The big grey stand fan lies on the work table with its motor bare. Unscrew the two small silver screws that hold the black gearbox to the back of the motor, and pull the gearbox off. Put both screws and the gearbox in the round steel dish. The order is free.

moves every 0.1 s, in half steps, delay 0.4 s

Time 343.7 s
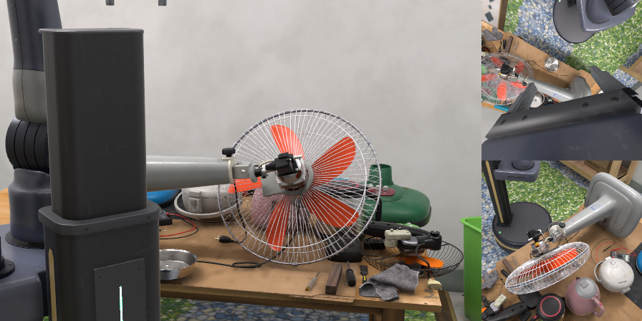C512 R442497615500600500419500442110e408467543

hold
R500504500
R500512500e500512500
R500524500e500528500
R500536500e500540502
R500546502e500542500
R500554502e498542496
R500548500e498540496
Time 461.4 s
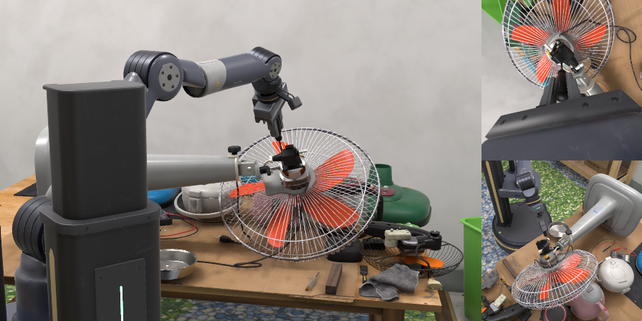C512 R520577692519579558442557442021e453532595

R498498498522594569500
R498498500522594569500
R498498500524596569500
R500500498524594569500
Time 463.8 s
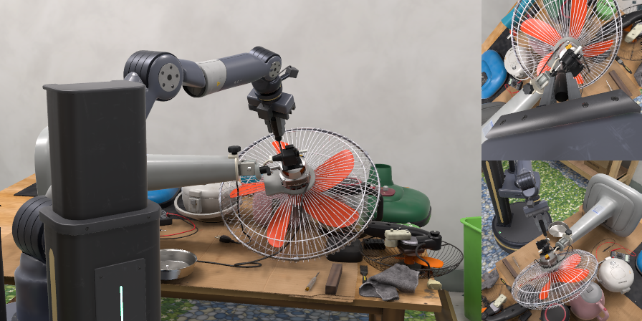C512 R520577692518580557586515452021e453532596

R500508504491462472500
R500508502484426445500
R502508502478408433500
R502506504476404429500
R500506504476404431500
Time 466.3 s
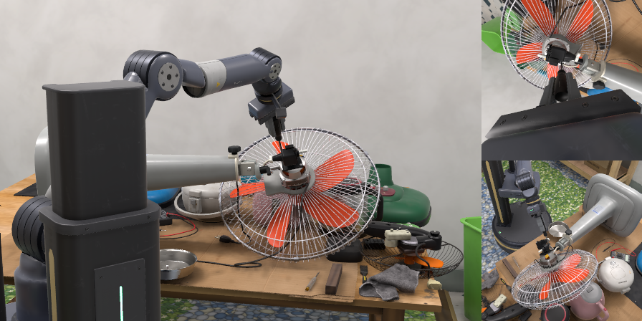C512 R520577692518578559436555446021e453532595

R500508502478412435500
R502508504485444459500
R500508504495478484500
R500508504
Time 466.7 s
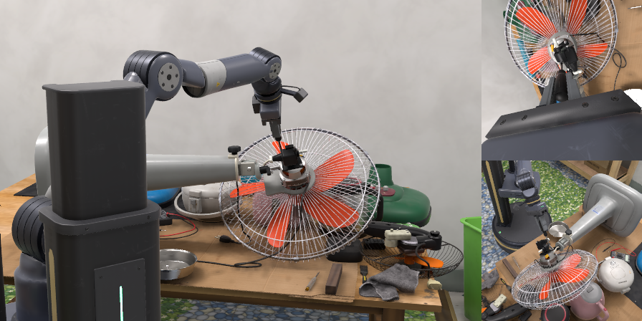C512 R520577692518579559518556419021e453532595

hold
R500506504
R500502502
R500498498502506504500
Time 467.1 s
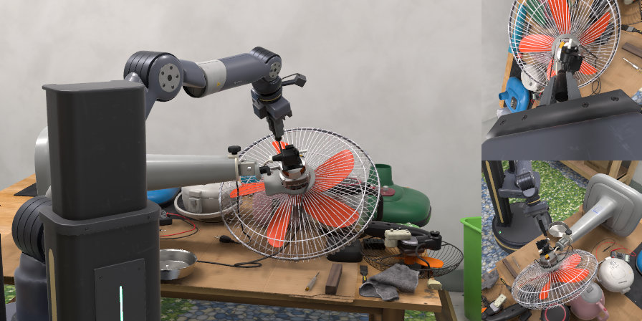C512 R520577692518579558557540428021e453532596

R500498498509540528500
R500496500518576555500
R498496500522592567500
R498496500522594569500
R500496500522594569500
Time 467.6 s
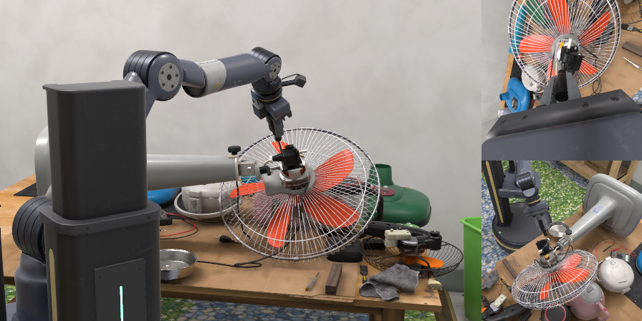C512 R520577692518579558544546423021e453532595

R500498500524596571500
R500498498524594569500
R500498498522594569500
R500498498522594569500
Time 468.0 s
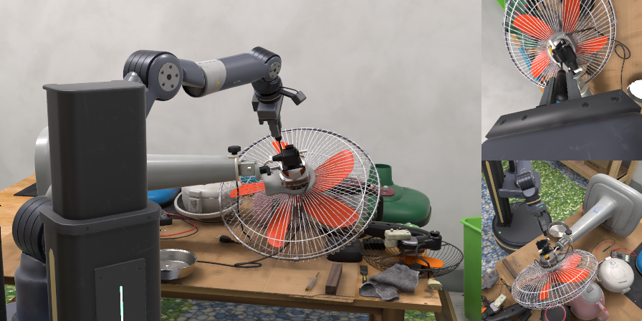C512 R520577692518579558460560431021e453532595

R498498498522594567500
R498498498522594569500
R498498498524594569500
R500498498524596571500
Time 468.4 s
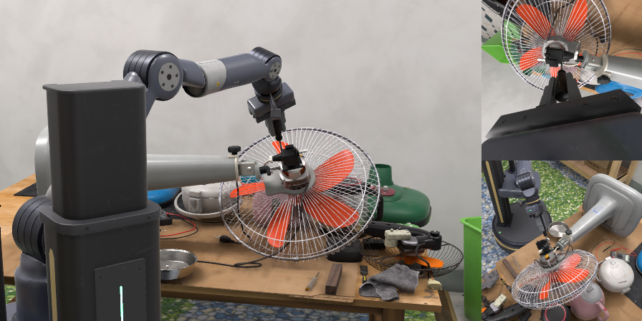C512 R520577692519579559405530490021e453532595

R498498498522594569500
R500500498522594569500
R498498498524594567500
R498498498524596569500
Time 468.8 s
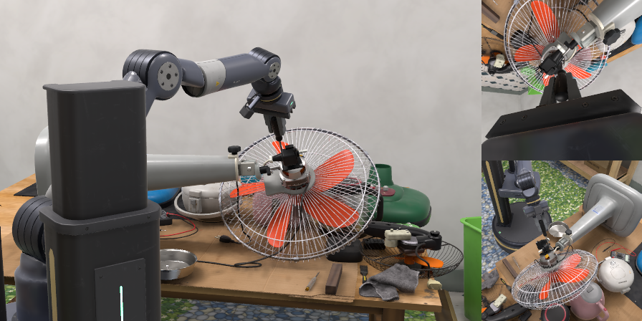C512 R520577692519579558421477557021e452531595

R498498498524594569500
R498500500524594569500
R498498498524596571500
R496498498522594569500
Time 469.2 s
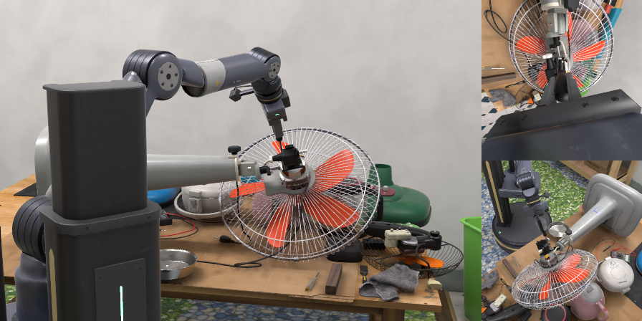C512 R520577692520579558496442581021e452531595

R498498498522596569500
R498498500524596569500
R498498500524594569500
R498498500522594569500
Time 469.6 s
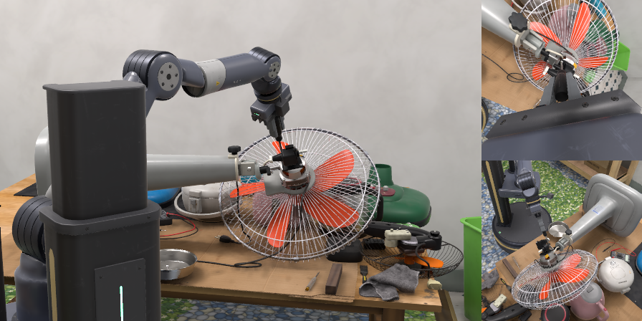C512 R520577691519580557574450545021e452532595

R498498500520588563500
R496500498513556540500
R496498498506520514500
hold
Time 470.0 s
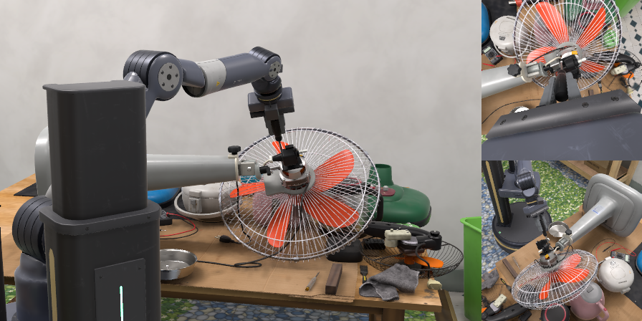C512 R520577692518580557597496474021e453532596

hold
R500504502
R500508504498492496500
R500506504491460472500
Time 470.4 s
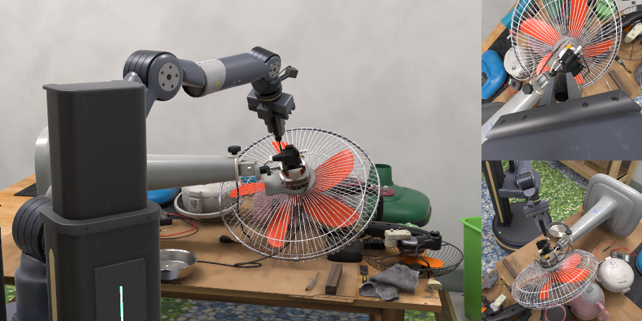C512 R520577692519580557586515451021e453532595

R500508504482426445500
R500508504478406431500
R502508504478404431500
R502506504476404431500
R500506504476406431500
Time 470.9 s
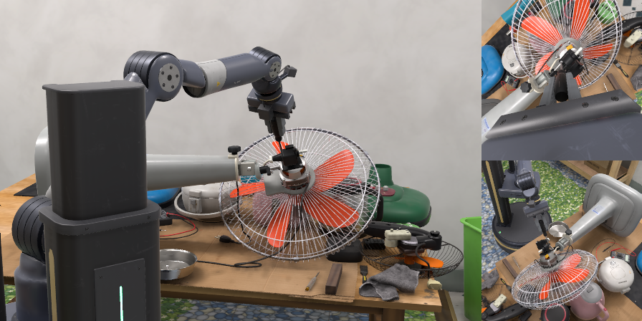C512 R520577692519580557595500469021e453532596

R500508504478404429500
R500508504478404431500
R500506504476404431500
R500506504476404429500
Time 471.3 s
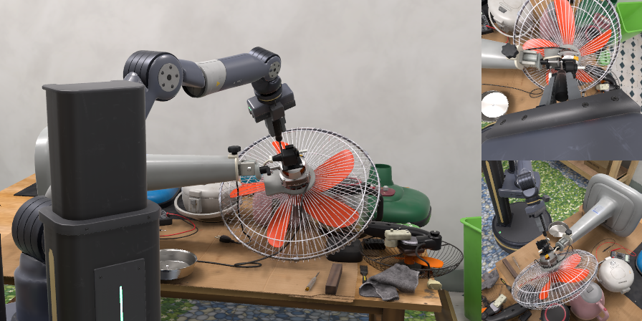C512 R520577692519580557579453539021e453532596

R500508504476406431500
R500508504474402429500
R500508504476404429500
R500508504476406431500
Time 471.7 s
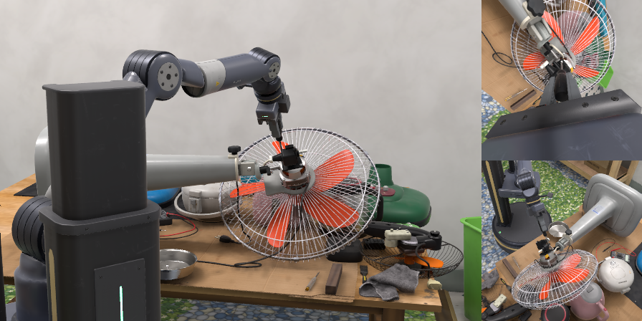C512 R520577692520579558504440580021e452532595

R500508504476406431500
R500508504476406429500
R498508504476404429500
R500508504476404429500
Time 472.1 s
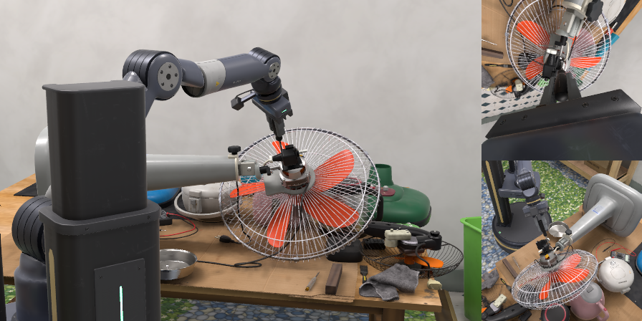C512 R520577692520578559425473561021e452532595

R500508504476406429500
R500508502476406429500
R500508502476402429500
R500508502476402429500
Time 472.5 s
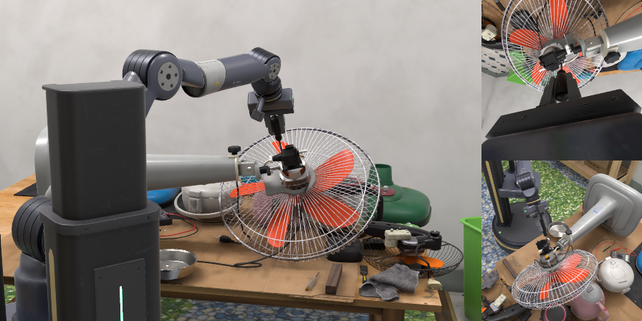C512 R520577692519578559404526495021e453532595

R500508504476406429500
R500508504476404429500
R500508502476404429500
R500508502480410433500
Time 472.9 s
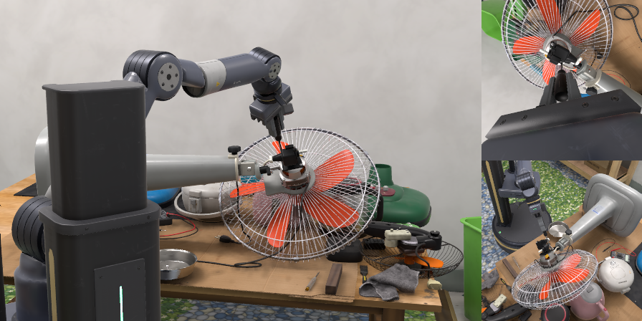C512 R520577692517579559454559434021e453532595

R500508502487442458500
R500508504495478484500
hold
hold
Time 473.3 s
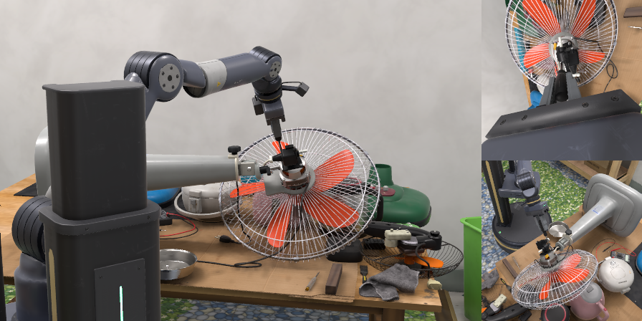C512 R520577692518580558538549421021e453532596

R500502502
R500498498502506504500
R500498498509538528500
R500496500518574555500
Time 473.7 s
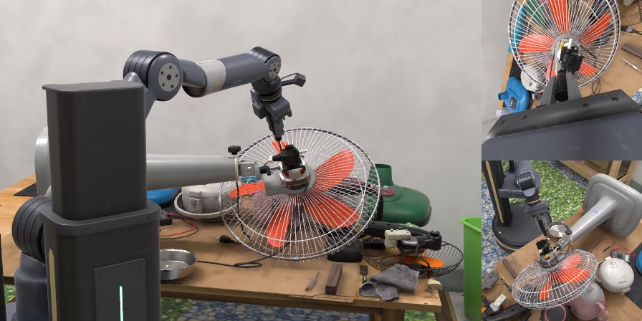C512 R520577692518580558556540428021e453532596

R498496500522592567500
R498498498522594569500
R498498498524596569500
R500496500522594567500
